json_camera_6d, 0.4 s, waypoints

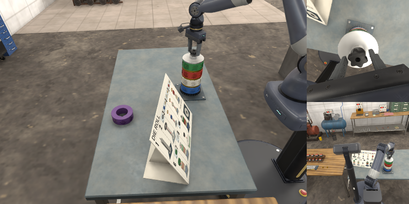R 223 -279 1122, 4 76 65, -52 -54 67, 57. Base. Camera 815, -4 -76 -65
{"arm": {"position": [0.223, -0.279, 1.122], "rotation": [-0.853, 0.365, -0.372, -0.519, -0.536, 0.666], "gripper": 0.057}, "base": [0.000, 0.000, 0.000]}

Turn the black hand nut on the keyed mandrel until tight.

{"arm": {"position": [0.222, -0.279, 1.123], "rotation": [-0.097, 0.649, -0.754, -0.994, -0.031, 0.101], "gripper": 0.057}, "base": [0.000, 0.000, 0.000]}
